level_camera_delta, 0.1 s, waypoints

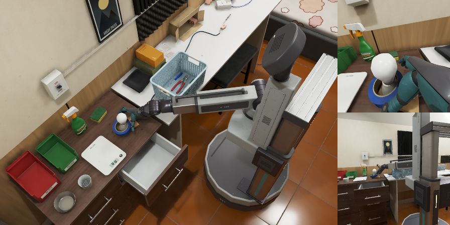R -334 1520 986, -56 69 -46, -61 3 79, 93, tips 15 -32 108, 21 125 104, 4 127 108, -13 127 104, -31 120 82. Camera 2332, -4 82 57, 100 5 0

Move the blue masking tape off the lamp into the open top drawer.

R490510493499501500500t500500500i500499500m500500500r500500501l501500500
